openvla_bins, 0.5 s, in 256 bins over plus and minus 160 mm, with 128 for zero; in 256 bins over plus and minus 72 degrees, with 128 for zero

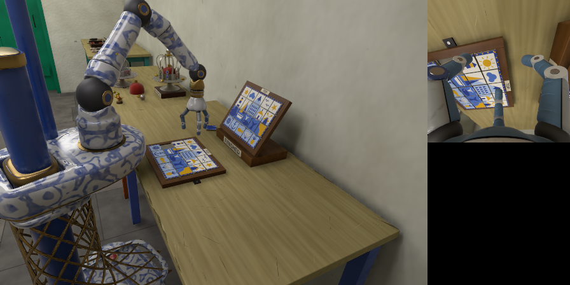R -81 -66 1279, -5 92 39, 96 15 -23, 93, tips 0 -59 147, 46 26 147, -44 26 147. Base. Camera 626, 4 -88 -47

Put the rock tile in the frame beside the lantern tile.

164 103 202 123 142 133 137 128 131 128 125 126 128 130 127 128 128 128 128
